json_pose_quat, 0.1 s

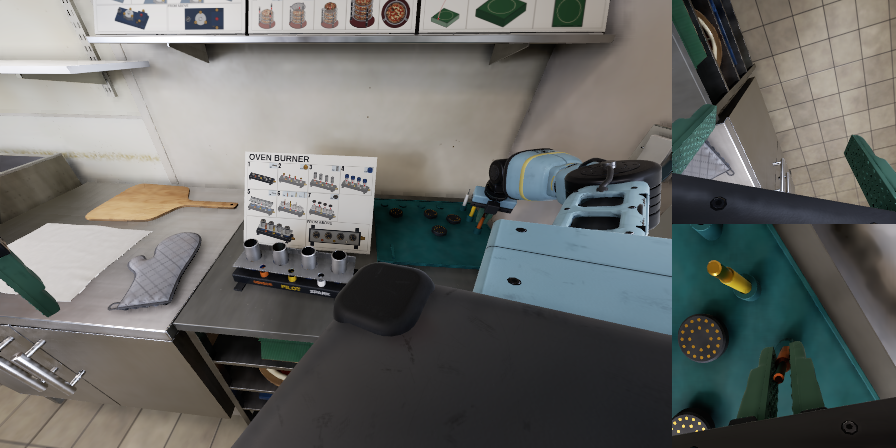R 102 -908 67, 5 -30 -95, -98 -17 1, 10. L 431 31 340, 0 0 -100, 0 100 0, 110. Base. Head -55 36. Camera 120 -72 537, 46 -66 -59, -82 -57 0
{"right": {"position": [0.102, -0.908, 0.067], "rotation": [0.102, 0.757, -0.634, 0.118], "gripper": 0.010}, "left": {"position": [0.431, 0.031, 0.340], "rotation": [0.001, 0.000, 1.000, 0.000], "gripper": 0.110}, "base": [0.000, 0.000, 0.000], "head": [-0.960, 0.629]}

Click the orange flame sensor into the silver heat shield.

{"right": {"position": [0.102, -0.908, 0.079], "gripper": 0.000}, "head": [-0.958, 0.629]}
